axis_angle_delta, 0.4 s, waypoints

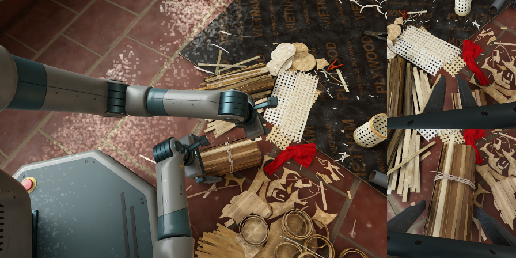R 454 209 56, 47 3 -88, 6 -100 0, 128. L 651 265 148, 50 3 -87, 6 -100 0, 27. Camera 409 -15 941, 0 38 -92, 98 -20 -8

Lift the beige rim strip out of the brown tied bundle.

right position: 0.0 -0.1 -1.8; rotation: 0.63 0.76 0.17 0.6
left position: -0.7 -1.4 -1.4; rotation: -0.03 -0.78 0.63 0.4
